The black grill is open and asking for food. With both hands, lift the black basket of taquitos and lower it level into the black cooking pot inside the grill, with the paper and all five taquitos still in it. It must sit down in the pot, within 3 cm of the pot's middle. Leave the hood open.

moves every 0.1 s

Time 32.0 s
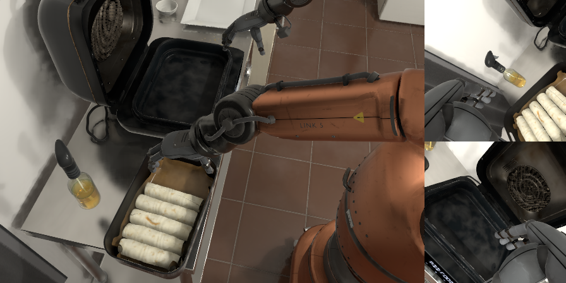C554 R523662439501600500402501521080t513490603i518589604m503590605r489590602e606567424 L489646339500600499598500478080t513510603i518411604m503411605r489410602e575566302

Rt500501500i500499500m500499500r500499500 Lt500499500i500501500m500501500r500501500
R500500498502496500500t500512501i500488501m500488500r500488500 L500501499498504502500t500489501i500512501m500512500r500512500
R499501495505491501500t500511501i500486501 L500503498496510506500i500514501r500512500
R497503491506488502500t500514500i500487500m500488500r500489500 L499505496494513508500t500486500i500513500m500512500r500512500
R495505486507486501500t500512500i500489500m500488500r500489500 L499507494494514509500t500488500i500511500m500512500r500512500
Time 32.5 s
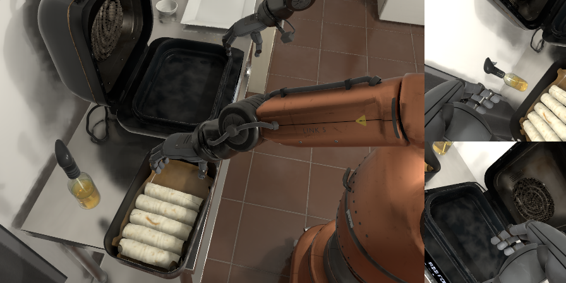C554 R522663437499600506401498510062t513502604i518575605m503578605r489578602e606568424 L489647338493600494594505466062t513499604i518425605m503422605r489422602e576565301

R493507483507486501500t500513500i500489500m500488500r500488500 L497511491494515509500t500487500i500511500m500512500r500512500
R492508479507486501500t500506500i500495500m500490500r500490500 L496514489494515509500t500493500i500505500m500510500r500510500
R490510475507486501500t500505500i500496500m500495500r500495500 L496517487494515508500t500495500i500504500r500505500
R489511472507486502500t500503500i500498500m500499500r500497500 L496519486493515508500i500502500m500501500
R489512471507487502500t501511498i500493499m500498499 L494521485493514509500t500490499i500507499m500502499r500501500
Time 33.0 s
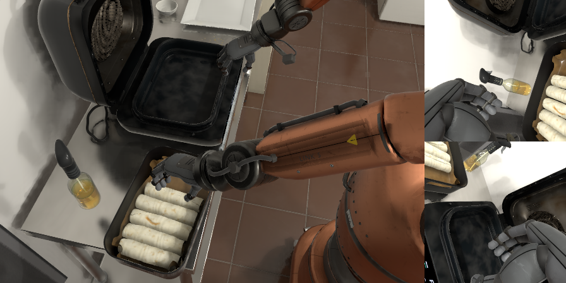C554 R517668424492598519402496480038t513514604i518565605m503565605r490565602e598568418 L486657331473595486577513438038t513486604i518435605m503435605r490435602e574566303

R489512472507486501500t500503500i500497500 L494522485494514509500t500497500i500502500m500502500
R489513472507486501500t500499500i500501500m500499500 L494522484494515509500t501491498i500505499m500504499
R489513472507486502500 L494522483494515509500t500504500i500497500m500499500
R489513471507486502500 L495522483494514509500m500499500
R489513472506487501500 L495522484494514508500
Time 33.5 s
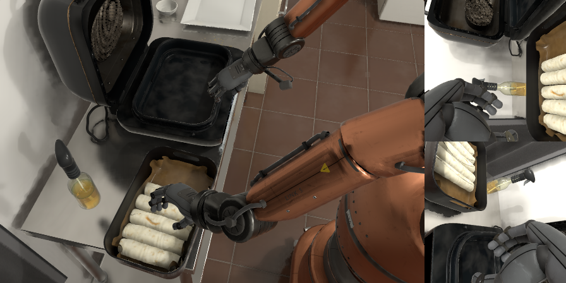C554 R511676409483594528411498455036t513515604i518564605m503564605r490565602e588572405 L482669322454588486555515418035t513484604i518436605m503436605r490435602e567572309

R489513473506487501500 L494523484493514508500
R490514473507486501500 L494523484493515509500e480521502
R490515472507486502500 L494523484494515509500
R489514472507486502500 L494523485494514509500
R490515473507487501500 L495523485494514509500
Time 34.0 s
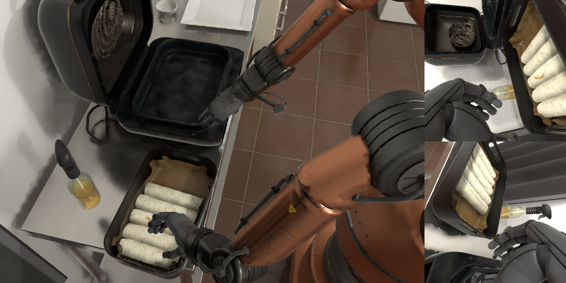C554 R505683396473590534424502435036t513515604i518564605m503564605r490565602e580578394 L479680315439578490530512405037t513485604i518436605m503436605r490435602e556584308

R490516474507487501500 L495523485494514508500
R491515476507486502500 L496521486494514508500
R492514477506486502500 L497519488493515509500
R493513481506486501500 L497516490493515509500
R494511485507486501500 L498513492494514509500
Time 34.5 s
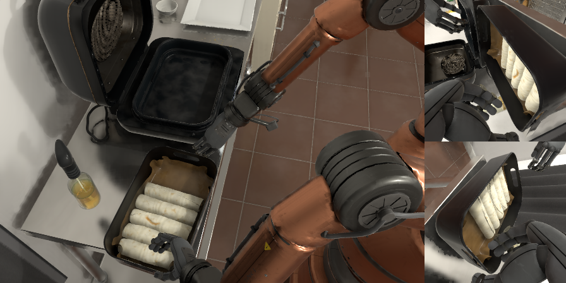C554 R500691382461584537445511417036t513515604i518564605m503564605r490565602e574585385 L476691308425566502498501400037t513486604i518436605m503436605r490435602e548596304

R496509489507487502500 L499510494494514509500
R498506492507487502500e496507492 L499508496494515508500
R500503496505490501500e498504496 L500504497495511506500
R500501498502495500500 L500501499
hold
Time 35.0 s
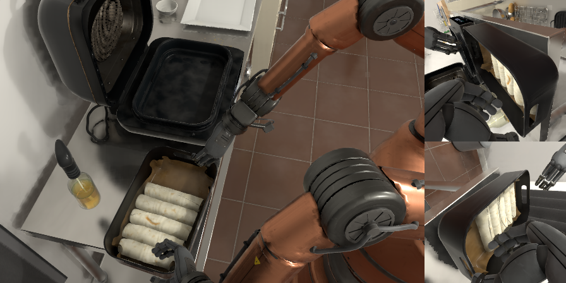C554 R499694379453580537459517410036t513515604i518564605m503564605r490565602e572588382 L476694307420558511481492402037t513486604i518436605m503436605r490435602e546603302

hold
R500500501t500501500i500499500m500499500r500499500 L500500500t500499500m500501500r500501500
R498503502t500504500i500495500m500495500r500495500 L499504501t500495500i500504500m500504500r500505500
R496507504r500495500 L497508502r500505500
R496513505t500504500i500495500m500495500r500495500 L497514502499499500500i500504500m500504500r500505500
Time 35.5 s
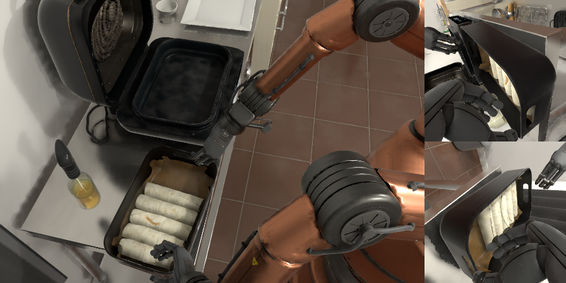C554 R498696380453580537459517410029t513518604i518560605m503560605r490560602e571590383 L475697307420558510481492402029t513482604i518439605m503440605r490440602e545604302

R496518504t500503500i500495500m500495500r500495500 L497518502t500497500i500504500m500504500r500505500
R498518502t500503500i500495500m500495500r500495500 L498519501t500497500i500504500m500504500r500505500
R499517501t500503500i500495500m500495500r500494500 L499518500m500504500r500505500
R500513500t500504500i500495500m500495500r500494500 L501514500t500497500i500503500m500504500r500505500
R501509500i500495500m500495500r500494500 L501509500t500497500i500503500m500504500r500505500
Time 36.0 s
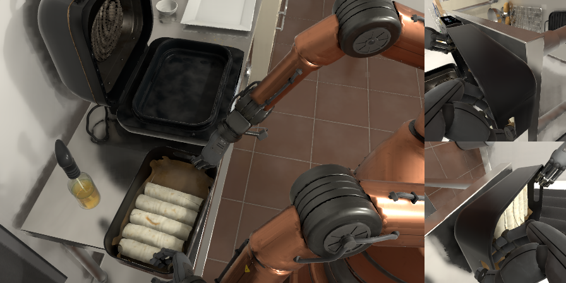C554 R497705381453580537459517410017t513523604i518553605m503552605r490552602e567597382 L474706307420559510482491402020t513478604i518444605m504446605r490447602e542612302

R501504500t500504500i500495500m500495500r500494500 L500504500t500497500i500503500m500504500r500506500
Rt500504500i500495500m500495500r500494500 L500501500t500497500i500504500m500504500r500506500
R500500500t500504500i500495500m500495500r500494500 Lt500497500m500504500r500506500
Rt500504500i500496500m500495500r500495500 Lt500496500i500504500m500505500r500506500
Rt500504500i500500499m500499499r500499499 Li500504500m500505500
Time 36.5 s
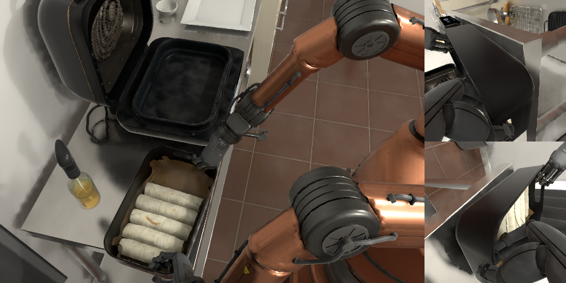C554 R496705381453580536459517410005t513528604i518547606m503546606r489544603e567598381 L474707307420559510482491402010t513473604i518449605m504452605r489456603e542613301

Rt499504500m500501499r500500499 Lt500496500i500504500m500505500
Rt499504500 Lt499496500i500504500m500505500r500501499
Rt500504500i500501500 Lt499496500i500504500m500500499
Rt500505500i500501500 Lt500496500i500504500m500499499
Rt500505500 Lt500496500
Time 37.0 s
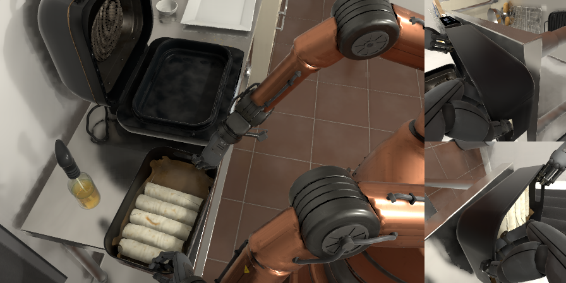C554 R497705381453580537459517410002t513533605i518549605m503548605r489546602e567598381 L474707308420559510482491402002t512469604i518453606m503454605r489457602e542613302

Rt501509497i500495499m500497499r500498499 Lt500496500i500499500
Rt502518491i499489496m500494497r501496498 Lt501495498i500505498m500501499
Rt504526485i499484493m501491496r501495498 Lt502485493i499511495m500505498r500502499
Lt503476487i499517492m500508496r501503499
Lt503475486i498518491m501508496
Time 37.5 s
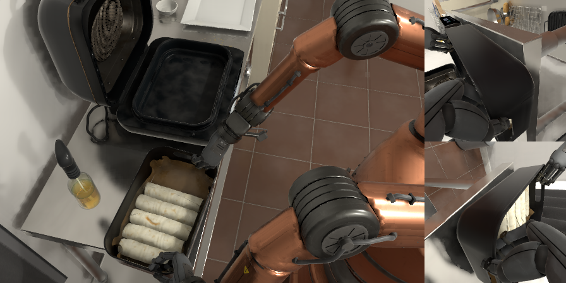C554 R496706381453580536459517410000t513536604i518547604m504547605r489545602e566598382 L474707307420559510482491402000t513465603i516454605m503455604r489458602e542613301

Rm500492496 Lt503475487r501503499
Li501517492m501507497
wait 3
R501499500
L501499499
hold
hold
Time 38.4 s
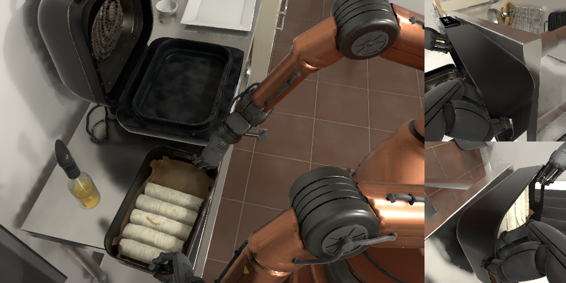C554 R497705381453580536460517410000t513536604i519547604m504546605r490545602e567598381 L474707307420559510482491402000t513466604i516455605m504455604r490458602e542613301

R501498500501501501500 L501497500
R502496500502501503500 L501495499501500502500
R502492499502500506500 L501491499502500506500
R502486499503500508500 L502486499502499508500
R501477500502500506500 L502478500502500506500
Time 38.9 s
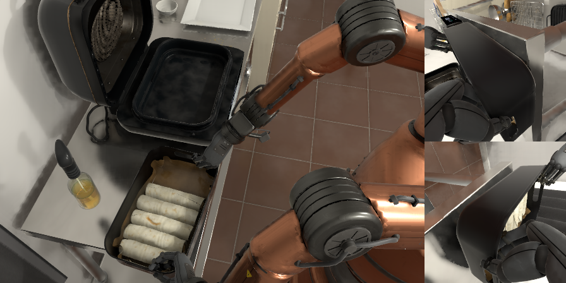C554 R497704381448577538459517410000t514536604i519547604m504547605r489545602e568597375 L474705307417554511482492402000t515465604i516455605m504455605r490460601e543611300

R501468501501501503500 L501469501t499476487e506479503
R501460500 L501460501500500502500
R501457501 L502456501t497476487
R502456503 L502456503
R502457507 L502458508
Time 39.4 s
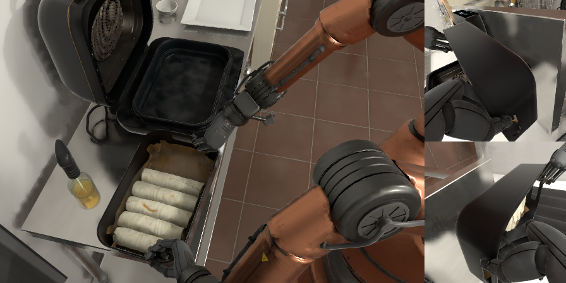C554 R497685381445574539457516411000t514536604i519547604m504547605r490544602e577582380 L475686307415552511483493402000t517465604i516455605m504455605r490461601e548596302

R502463518500500500500e518478527 L503464518t496476487
R502472529500499500500t501525487r501496498 L505472528
R503483539500499500500 L506482538500499502500e512483520
R502490545500499500500 L506490544
R503495548500499500500 L507496547500499501500t495476487
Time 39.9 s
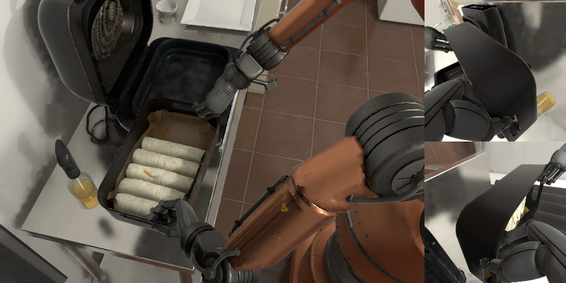C554 R497671396445574539459516410000t514536604i519546604m504546605r490544602e583575399 L476672321415551510484493402000t516465604i516455605m504455604r490461601e555585310

R503497549500499501500 L507498549500498501500
R504498550500499501500e500506521 L508498549
R504498551500499500500 L508498550500499502500
R504498550501499500500 L508499550e509500529
R504498550501499500500t501525486r500497499 L508499550500499501500e509502531
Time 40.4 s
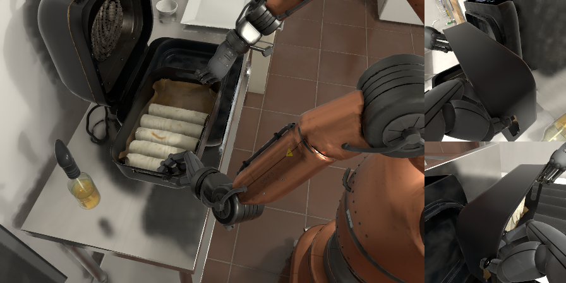C554 R498670426444574537462516409000t514536604i519546604m504546605r490544601e583578411 L479672351414551508487493401000t515465604i516455605m504455604r490461601e559583323

R504498550500499500500 L508498549499499501500t494476487i500516493
R503498550500499500500 L508497549500499501500
R503498550 L508498550500498501500
R503497550501499501500 L508498550
R504497550 L508498550500499502500
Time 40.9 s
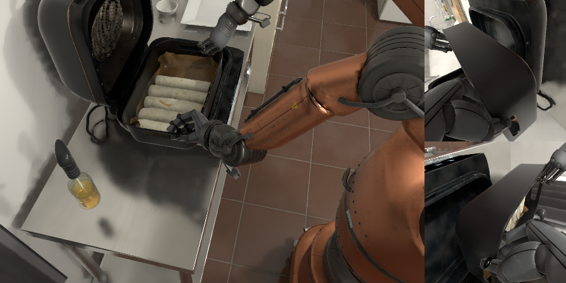C554 R499670451443574536464516408000t514536604i519546604m504546605r490544602e581587422 L481672375414552505490493401000t515466604i518455605m504455604r490461601e565585338

R504498550500499500500 L508498549
R504498547 L507498547
R504499544 L505499544e511514527
R504504539 L505505539
R504511532 L504511532t493476487i499515493
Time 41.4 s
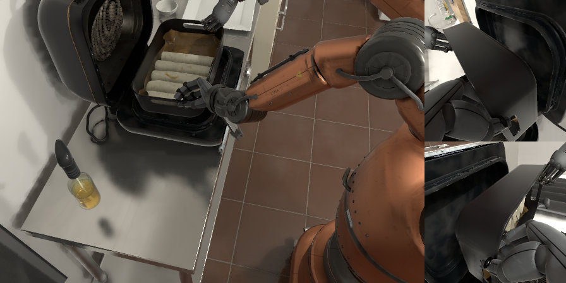C554 R500671477443574534466516408000t514536604i519546604m504546605r490544602e580602435 L483672401414551504491493401000t514465604i518455605m504455604r490461601e569592353

R503519521 L503520521
R501525510 L502526510500500501500i500516492
R500528503 L501529503i502519491
R501527500 L501528500
R501523500 L501524499t496476487i501517492
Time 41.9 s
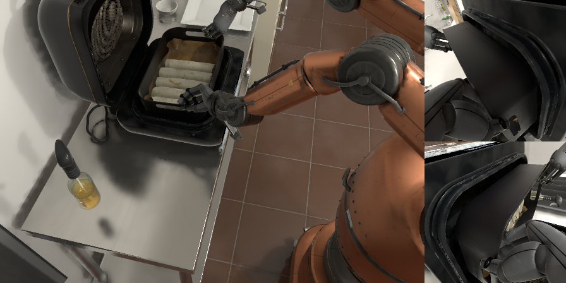C554 R500686485443574534465516408000t514536604i519546604m504546605r490544602e579616440 L484688410414551504491493401000t512466604i517455605m504455604r490461601e568605360

R501518499 L501518499i499515493
R501511499500500499500 L501511499499500501500
R501506499500500498500 L502507499498500499500
R501503500500501498500 L501505498498500498500t497474486i495508496m500505497
R500501500500501498500 L500503498499501498500t498474486i494506497m500504498
